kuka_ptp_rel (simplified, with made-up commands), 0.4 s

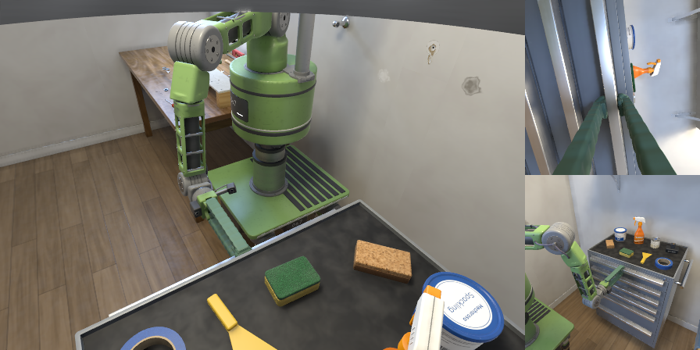R joints -32 85 88 122 86 -84, 498 592 917, 0 100 0, 0 0 100, 21. Torso joints 109. Camera 696 995 1511, -41 -67 -62, -86 52 2

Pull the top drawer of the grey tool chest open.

PTP_REL {A1 3.53, A2 -0.48, A3 3.08, A4 -3.41, A5 1.58, A6 -2.08}
GRIP(0.1)
